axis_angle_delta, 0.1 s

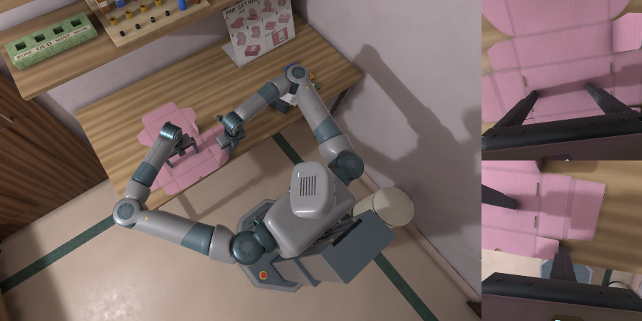R 490 10 22, 1 10 -99, -7 -99 -10, 0. L 602 208 15, 1 0 -100, -7 -100 0, 128. Base. Camera 41 302 1205, 30 -24 -92, -61 -79 1

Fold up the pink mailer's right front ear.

right position: 0.1 0.6 0.9; rotation: 1.00 -0.08 0.00 8.3
left position: 0.0 0.0 -1.4; rotation: 0.58 0.56 -0.59 0.2
base: 0.0 0.0 0.0
